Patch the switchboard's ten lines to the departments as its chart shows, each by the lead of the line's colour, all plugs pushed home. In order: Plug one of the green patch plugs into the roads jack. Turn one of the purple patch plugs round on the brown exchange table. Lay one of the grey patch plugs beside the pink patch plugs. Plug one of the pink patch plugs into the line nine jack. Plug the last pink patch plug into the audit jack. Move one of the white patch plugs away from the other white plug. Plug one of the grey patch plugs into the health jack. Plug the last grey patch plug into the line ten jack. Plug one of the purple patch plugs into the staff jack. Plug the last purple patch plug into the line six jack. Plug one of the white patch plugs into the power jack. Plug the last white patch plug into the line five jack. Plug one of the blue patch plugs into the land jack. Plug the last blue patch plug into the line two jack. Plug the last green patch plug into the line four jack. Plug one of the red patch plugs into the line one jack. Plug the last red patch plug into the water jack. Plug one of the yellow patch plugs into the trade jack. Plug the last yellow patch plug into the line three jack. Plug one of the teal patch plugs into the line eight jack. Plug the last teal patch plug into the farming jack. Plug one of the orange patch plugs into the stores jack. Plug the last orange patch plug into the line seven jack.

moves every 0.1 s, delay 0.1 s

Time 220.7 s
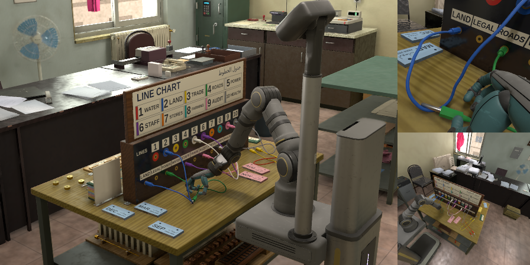C519 R492732735478587455411500545015t514520590i514559591m505536562e556628713

R496511498
R497512498
R498511498
R499508499
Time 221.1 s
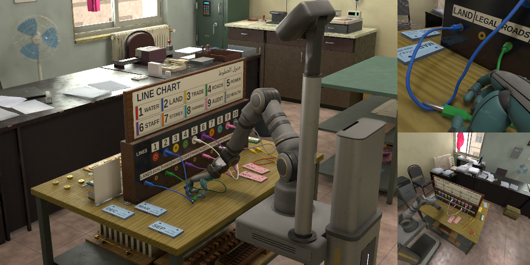C519 R491735734477586454411500545015t514520590i514559591m505536562e555631716

hold
hold
hold
hold
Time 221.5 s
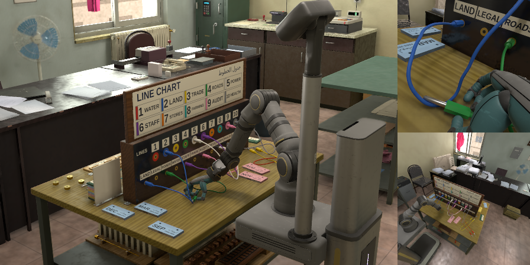C519 R490737734477586455411500545015t514520590i514559591m505536562e555632717

hold
Rt501505500i500495500
hold
hold
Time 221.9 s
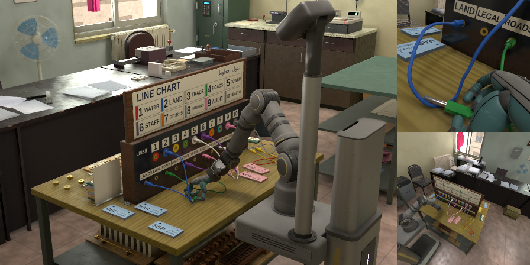C519 R491737734477586455411500545011t514523591i514556591m505536562e555632717

Rt500498500i501495500
hold
Ri500495500
Ri500495500
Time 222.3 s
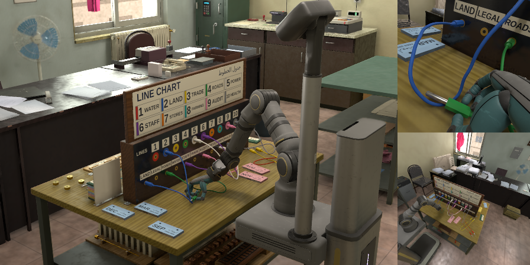C519 R491737734477586455411500545010t514522591i515551591m505536562e555632717

hold
Ri501495500
Ri501495500
R500500500i501495500
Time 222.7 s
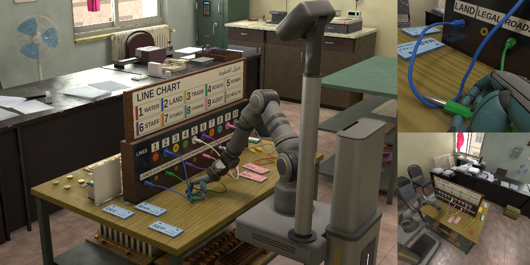C519 R490737734477586455411500545008t514521591i516546592m505536562e555632717

Rt501512496i502491494m500500499
Rt503523489i504482485m500500497
Rt504531481i506477477
R501499501m500500497
